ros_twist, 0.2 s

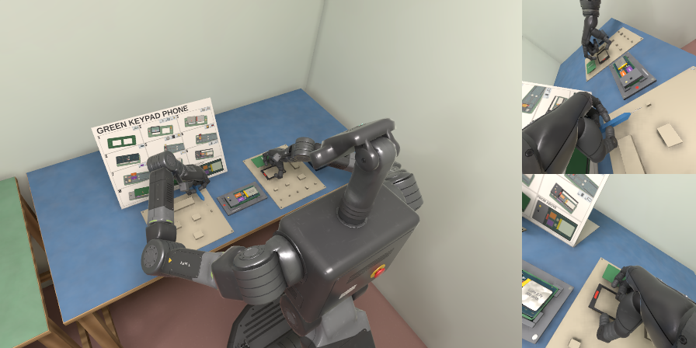R 483 -162 25, 0 17 -99, 100 -1 0, 34, tips 15 13 109, 15 80 110, 6 44 74, -10 40 66, -21 39 59. L 525 139 32, 0 0 -100, -8 100 0, 2, tips 18 -35 106, 18 -58 108, 6 -45 63, -10 -43 56, -22 -42 51. Base. Camera -214 440 1015, 53 -42 -74, -54 -84 9

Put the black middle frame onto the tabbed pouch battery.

right_twist: {linear: {x: 0.008, y: -0.052, z: -0.019}, angular: {x: 0.00, y: 0.00, z: 0.00}}
right_gripper: {position: 0.034}
right_thumb: {thumb_x: 0.000, thumb_y: 0.000, thumb_z: 0.000}
right_index: {index_x: 0.000, index_y: 0.000, index_z: 0.000}
right_middle: {middle_x: 0.000, middle_y: 0.000, middle_z: 0.000}
right_ring: {ring_x: 0.000, ring_y: 0.000, ring_z: 0.000}
right_little: {little_x: 0.000, little_y: 0.000, little_z: 0.000}
left_twist: {linear: {x: 0.000, y: -0.002, z: 0.000}, angular: {x: 0.00, y: 0.00, z: 0.00}}
left_gripper: {position: 0.000}
left_thumb: {thumb_x: 0.000, thumb_y: 0.000, thumb_z: 0.000}
left_index: {index_x: 0.000, index_y: 0.000, index_z: 0.000}
left_middle: {middle_x: 0.000, middle_y: 0.000, middle_z: 0.000}
left_ring: {ring_x: 0.000, ring_y: 0.000, ring_z: 0.000}
left_little: {little_x: 0.000, little_y: 0.000, little_z: 0.000}
cmd_vel: {linear: {x: 0.000, y: 0.000}, angular: {z: 0.00}}
